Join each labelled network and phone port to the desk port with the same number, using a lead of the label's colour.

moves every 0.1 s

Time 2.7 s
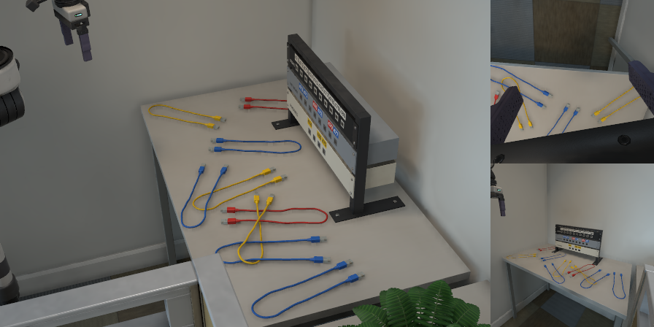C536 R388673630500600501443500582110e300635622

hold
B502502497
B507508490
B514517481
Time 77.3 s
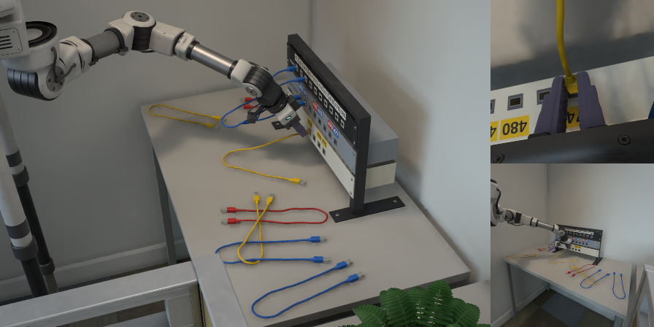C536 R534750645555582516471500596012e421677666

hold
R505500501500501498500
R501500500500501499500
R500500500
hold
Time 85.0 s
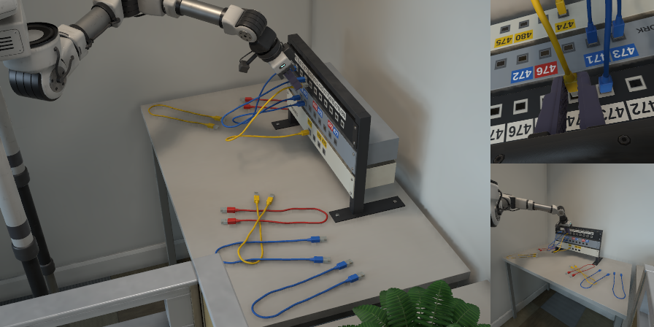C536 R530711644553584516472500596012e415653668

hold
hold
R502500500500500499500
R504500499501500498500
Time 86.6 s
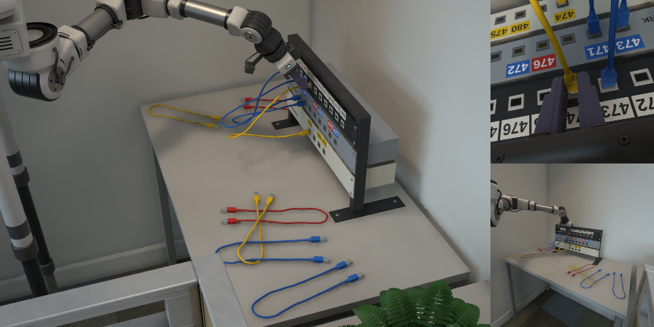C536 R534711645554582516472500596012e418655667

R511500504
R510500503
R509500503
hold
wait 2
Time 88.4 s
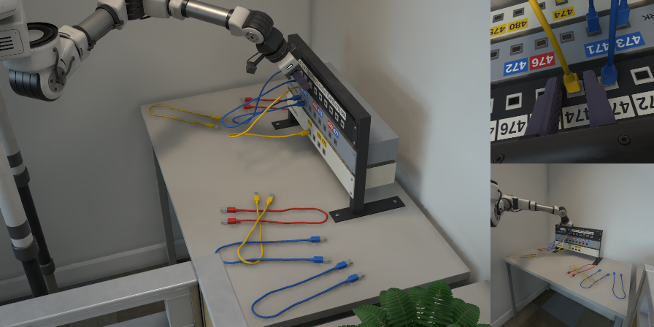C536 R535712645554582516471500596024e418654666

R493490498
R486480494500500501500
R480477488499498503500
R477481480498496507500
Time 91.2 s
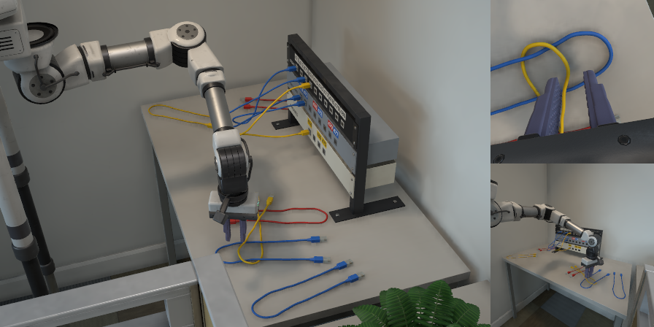C536 R486758541500600504400500510024e459667619

hold
hold
R503513499
R505526499
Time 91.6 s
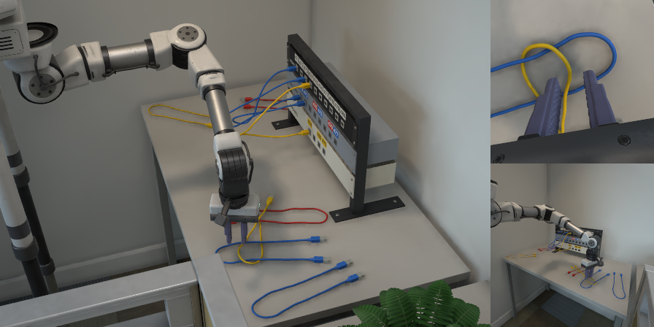C536 R487762541500600504400500510024e459668618

R504531499
R502526499499500499500
R500515500
hold
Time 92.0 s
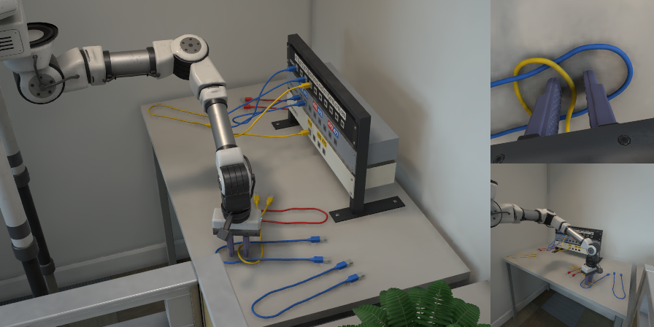C536 R487770541501600503400500510024e460674617

hold
R501500500500500500476
hold
R500500500
hold
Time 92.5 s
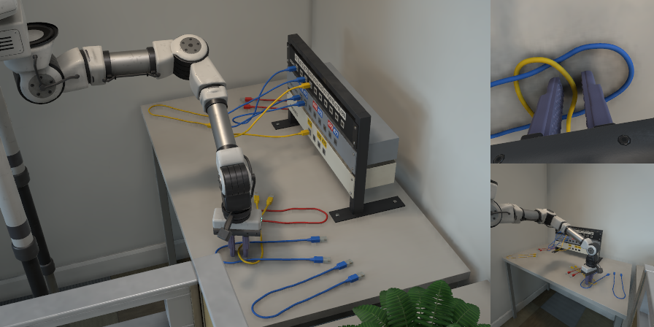C536 R488770541501600503400500510013e460674617

hold
hold
hold
hold
R489492494500504500500
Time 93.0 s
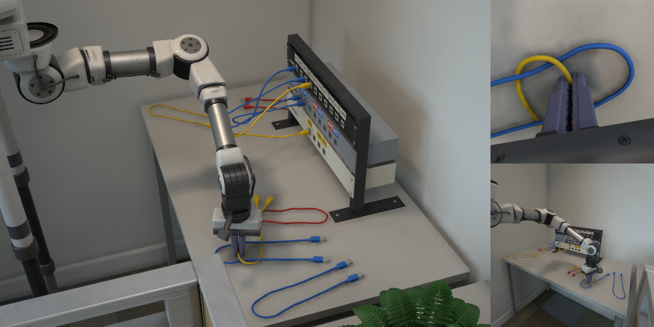C536 R488770541501600503400500510003e459674617

R477483488500507500500
R469472485500508500500
R467465485500507500500
R470459487501505500500e500479499
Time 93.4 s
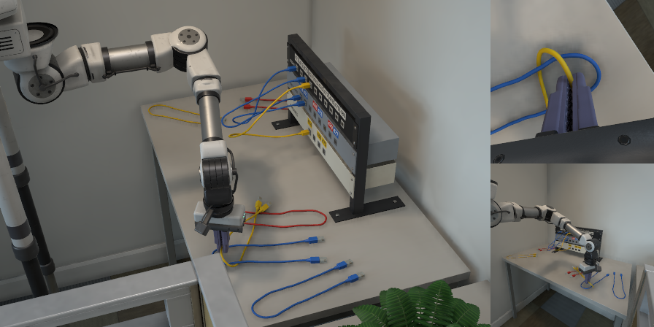C536 R476760536502600503402501520003e460667616

R473455490e499479500
R477453493500499501500e497475502
R479451494
R481450497500498501500
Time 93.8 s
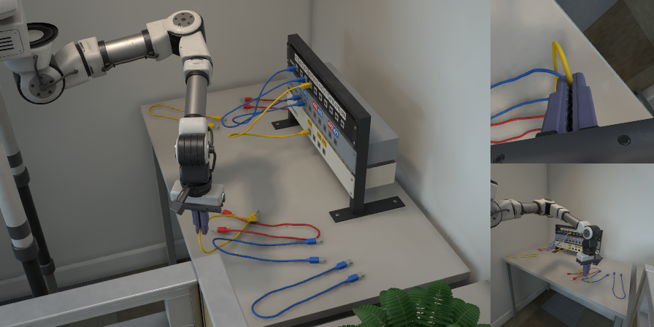C536 R466741532501600503402501520003e459657617

R483449500500497500500
R485450505500496500500
R486450509500496500500
R488452513500496501500
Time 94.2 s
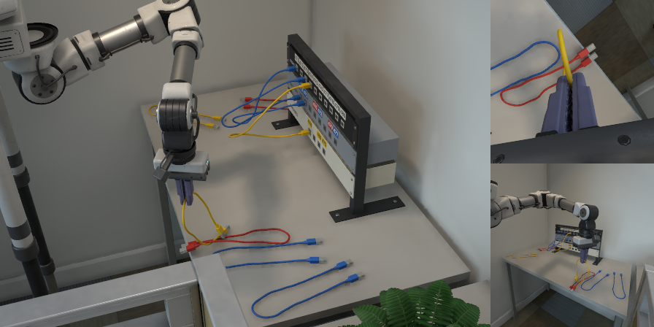C536 R459720534502600503401501516003e455645621

R490455514500495501500
R492463513501496501500e491492515
R494472510501497500500e497505511
R497486506e500508506
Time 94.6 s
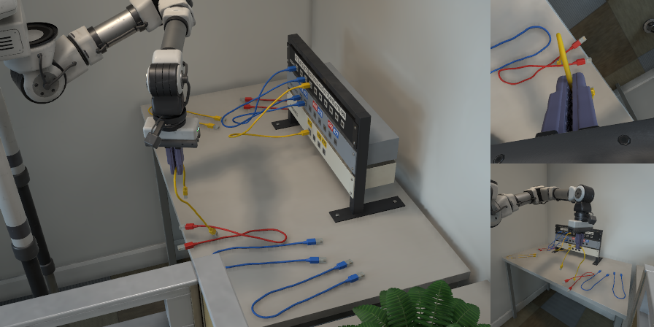C536 R455704539501600503401500510003e450641627

hold
R500500500
hold
hold
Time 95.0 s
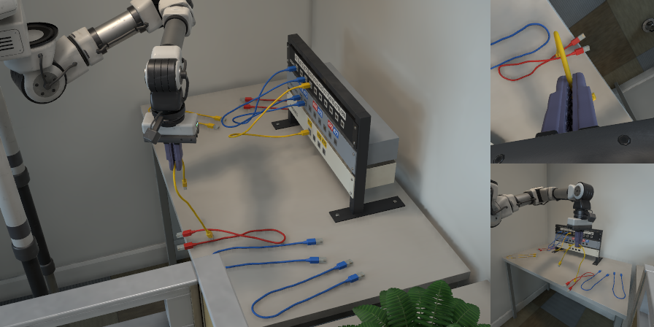C536 R455703540501600503400500510003e450641628

hold
hold
hold
hold
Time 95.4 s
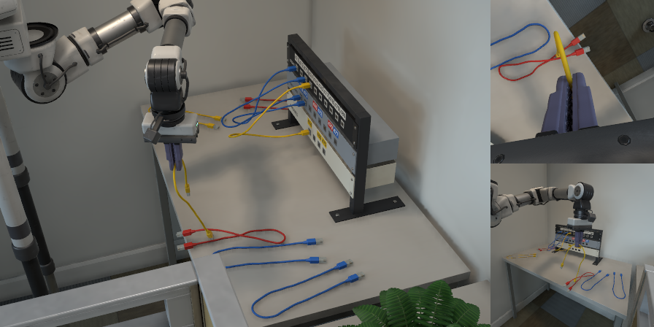C536 R455703540501600503400500510003e450641628

hold
hold
hold
hold
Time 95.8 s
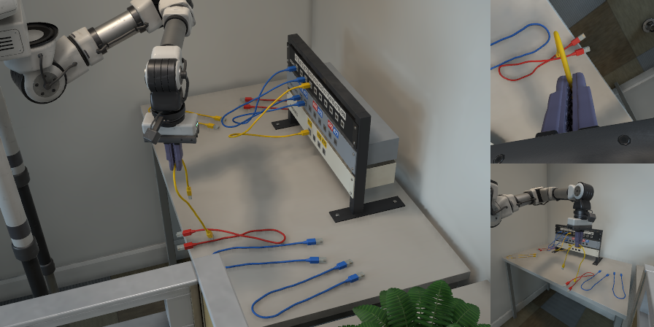C536 R455703540501600503400500510003e450641628

hold
hold
hold
hold
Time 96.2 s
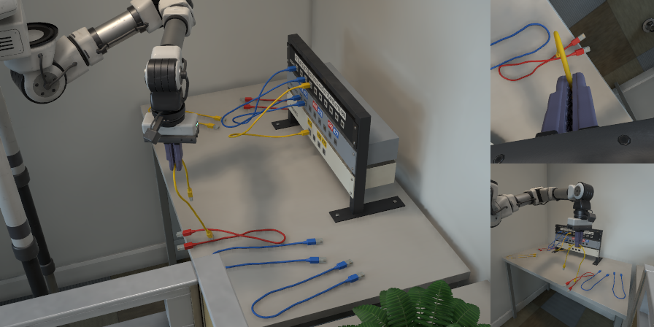C536 R455703540501600503400500510003e450641628

hold
hold
hold
hold
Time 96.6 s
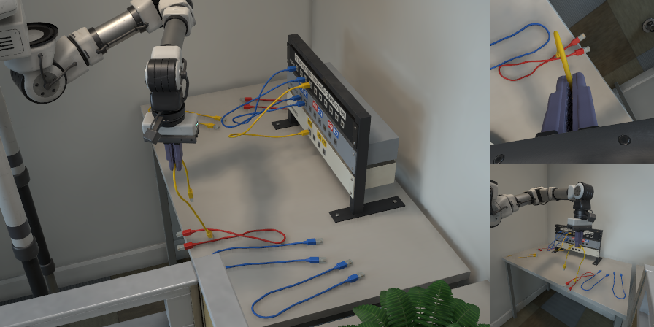C536 R455703540501600503400500510003e450641628

hold
R502499499500507500500
R504499498500514500500
R505499497500520500500
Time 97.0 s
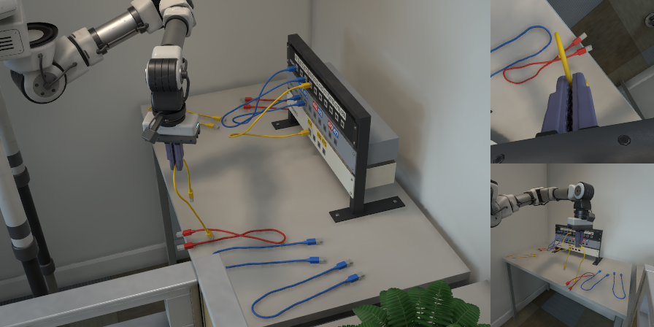C536 R456703539501600503402500519003e451642628

R505500497500523500500
R505500497500524500500
R505499497500524500500
R506499497500524500500
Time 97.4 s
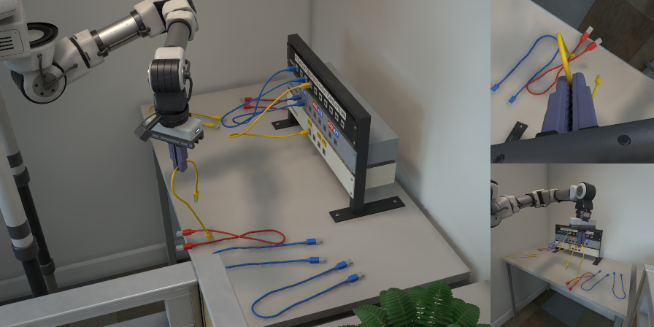C536 R458702538502600503414500551003e452645627

R506499497500524500500
R505499497500524500500
R505499497500524500500
R506498498500525500500
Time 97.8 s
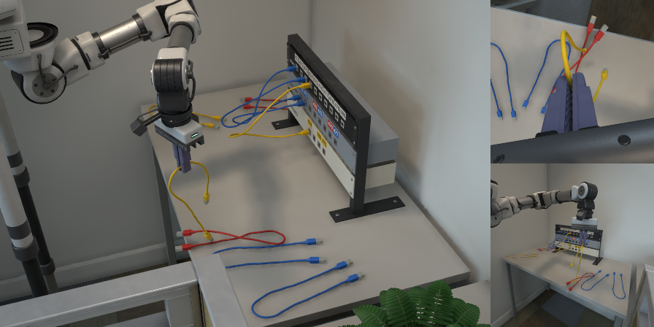C536 R460702537503600502436500577003e454648626

R506497498500525500500
R505495499500524500500
R505493499500524500500
R505492499500524500500
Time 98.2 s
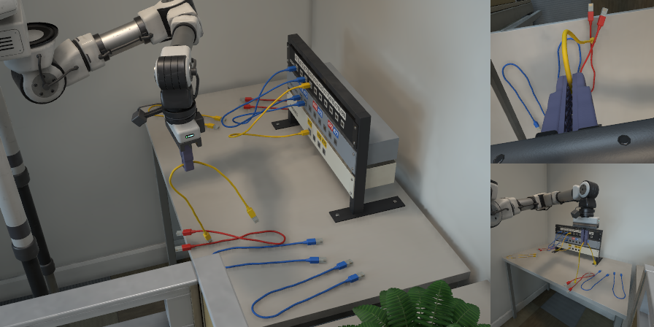C536 R463700536504600501467500594003e454650626

R505492499500524500500
R505492500500524500500
R505492500500522500500
R504493500500518500500
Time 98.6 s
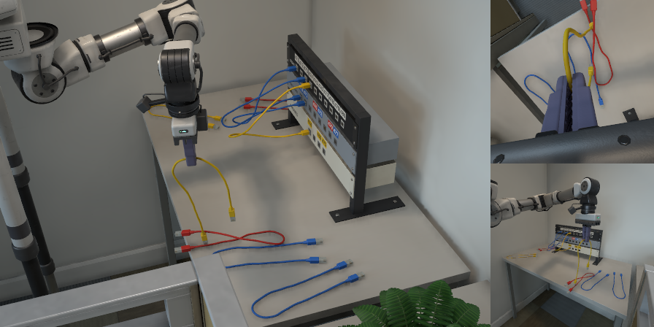C536 R465697536504600500500500600003e454651625

R503495500500514500500
R501497500500508500500
hold
hold
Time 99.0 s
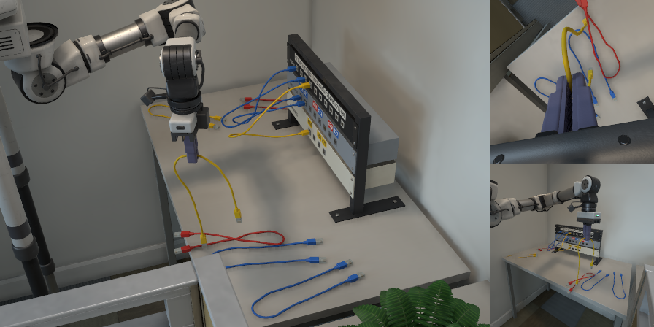C536 R465695536504600499513500599003e455652625

hold
hold
hold
hold
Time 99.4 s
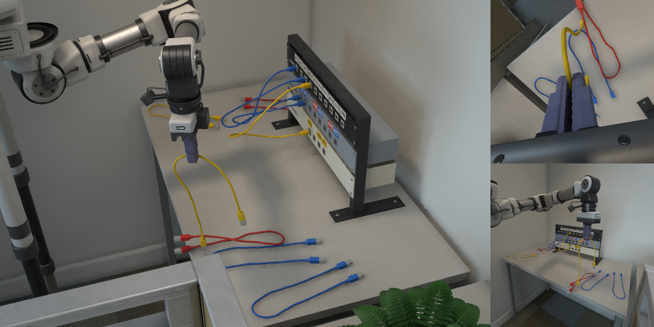C536 R465695536504600499513500599003e455652625

hold
hold
hold
hold
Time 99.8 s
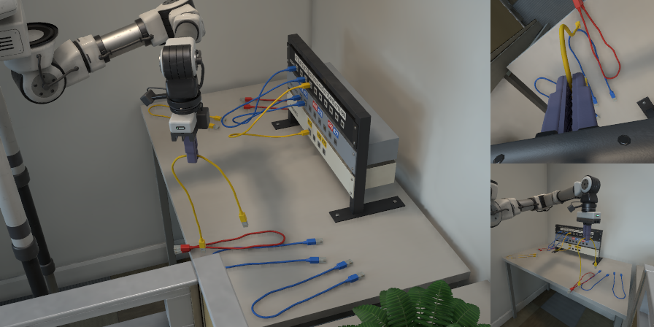C536 R465695536504600499513500599003e455652625

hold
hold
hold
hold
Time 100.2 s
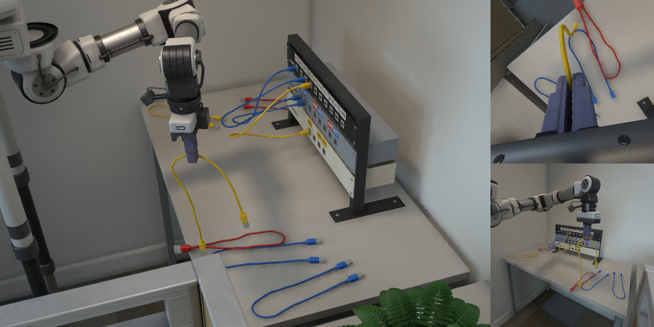C536 R465695536504600499513500599003e455652625

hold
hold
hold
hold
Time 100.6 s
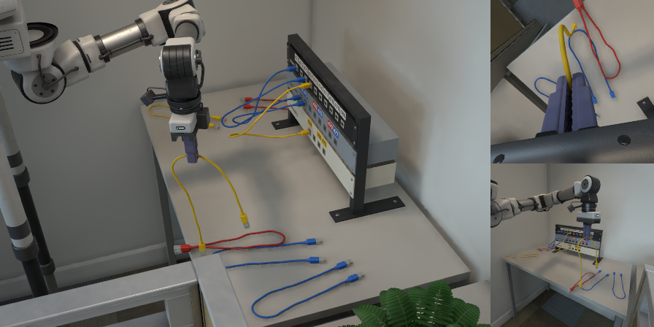C536 R465695536504600499513500599003e455652625

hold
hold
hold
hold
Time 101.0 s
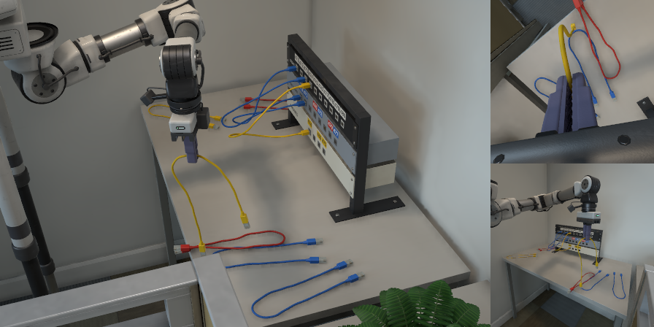C536 R465695536504600499513500599003e455652625

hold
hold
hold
R501485505
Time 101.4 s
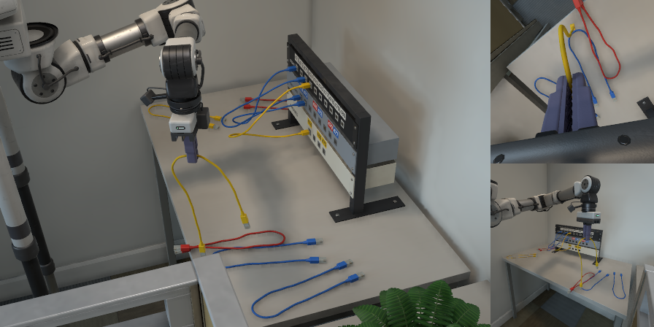C536 R465695536504600499513500599003e455652625

R501472513e488475511
R497473529e479474527
R492484544
R490496552
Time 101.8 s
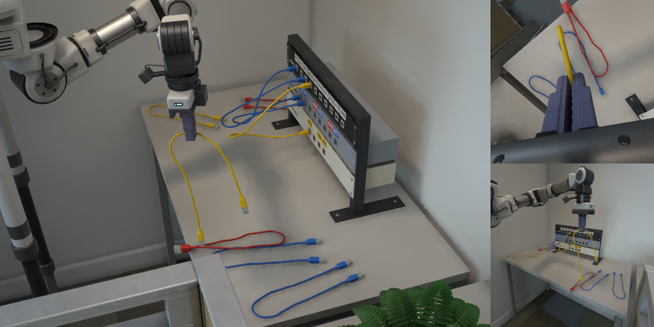C536 R464686547505600499513500599003e447644635

R489505554e465504548
R488511553e458499548
R486515552e457506545
R486521550500501501500e459519541
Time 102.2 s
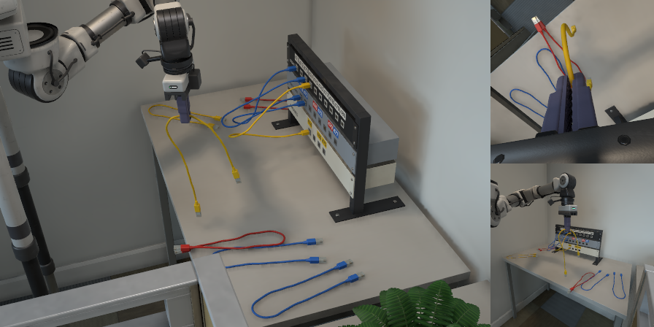C536 R459690569505600499513500599003e431646655

R487526548e459526537
R487529545500501500500e457527533
R486531544500501500500
R487532544
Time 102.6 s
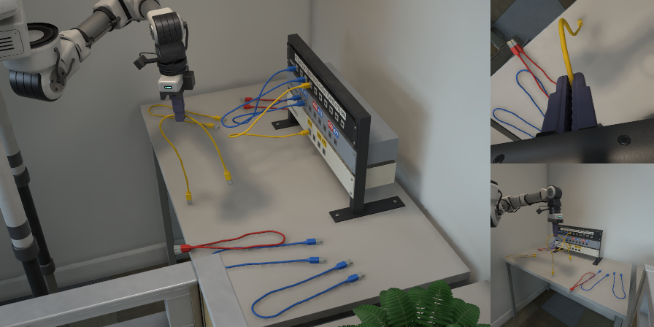C536 R454702588504600499515501599003e413658670

R488532543501501500500
R488533542501501500500
R488534541500501500500
R490536540500501500500
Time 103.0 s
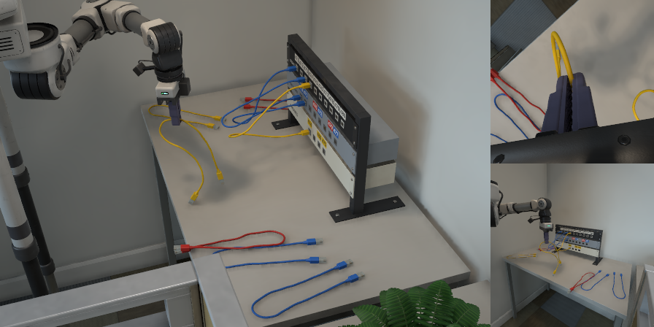C536 R449716606504600499516501599003e392670678

R492538539
R493539538
R494540538
R494540537
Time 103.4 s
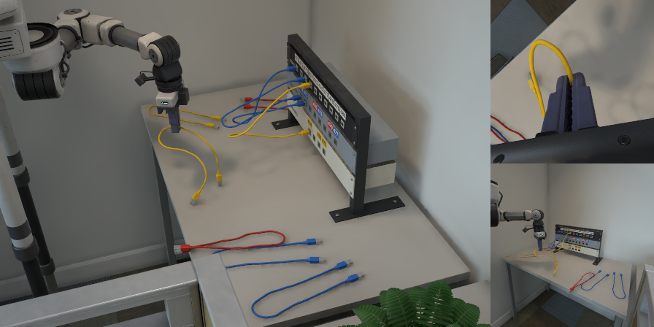C536 R446732623503600499517501599003e373679679

R495541536
R496540534e472516495
R498539533500499500500e478518494
R499537530
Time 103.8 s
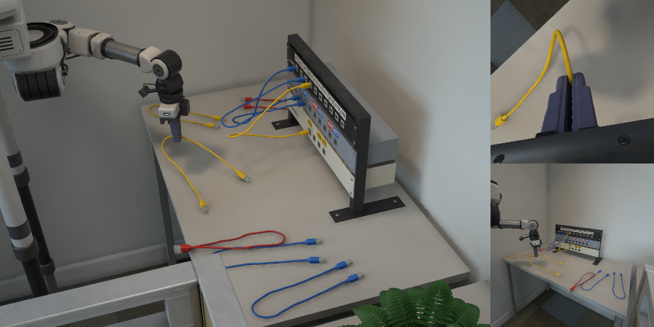C536 R444749637503600499516501599003e361686677

R501536528500499499500
R502535526501498499500
R503535525
R502531522500499500500e498513496
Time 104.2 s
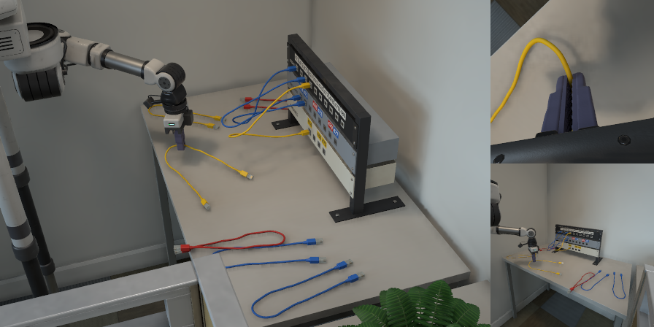C536 R445764648504600499514500599003e357690675

R501524518500499500525e499512496
R501513510
hold
hold
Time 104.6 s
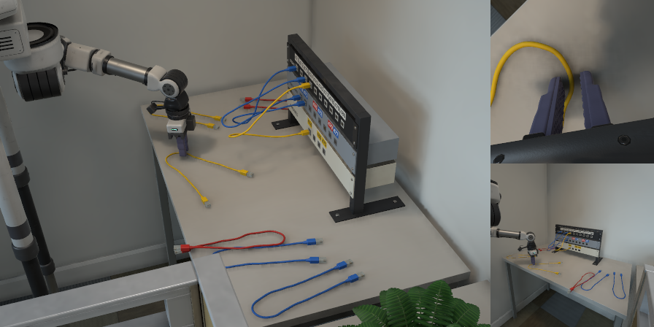C536 R445770654504600499514500599025e357694675

hold
hold
R500497500
R500484500
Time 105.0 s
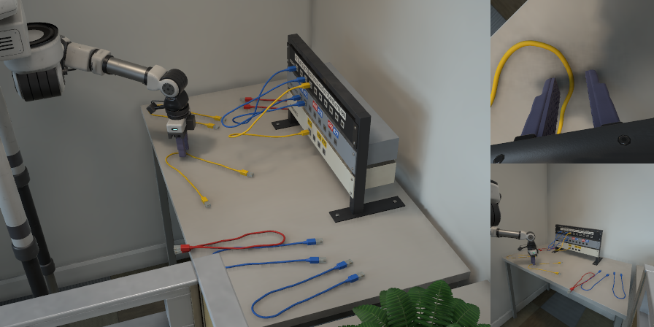C536 R445769653504600499514500599028e357693675

R500468499500499500500
R499455495500497500500e498481504
R498451490500496500500e497480504
R497458488500496501500e501485503
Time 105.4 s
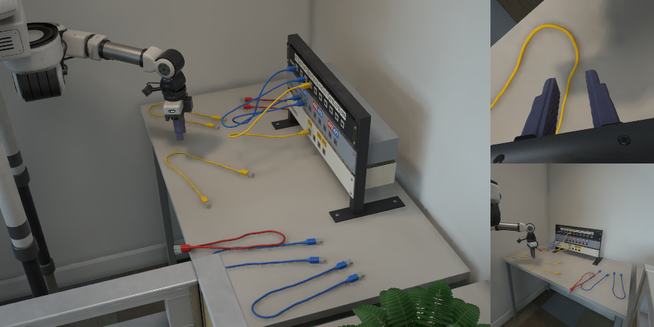C536 R444751651504600500510500600028e356686676

R498469489500496501500e502487503
R499483492
hold
hold
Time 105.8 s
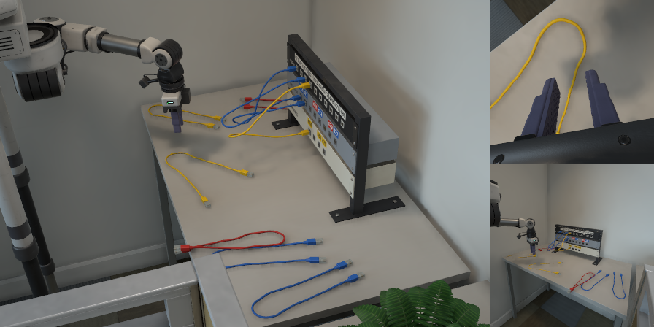C536 R444745648504600500507500600028e356682677

hold
R507506493499504494500
R515511486498509487500
R522515479497514481500
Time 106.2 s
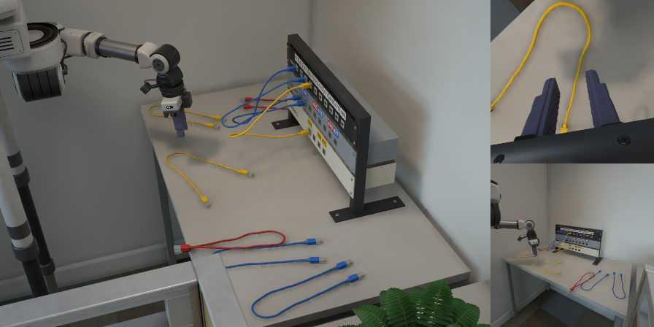C536 R448748644515599497515501599028e355685676

R526516476496516478500
R528517475494516478500e492498498
R528517476493515480500e510451512
R531515479494514482500e533431517
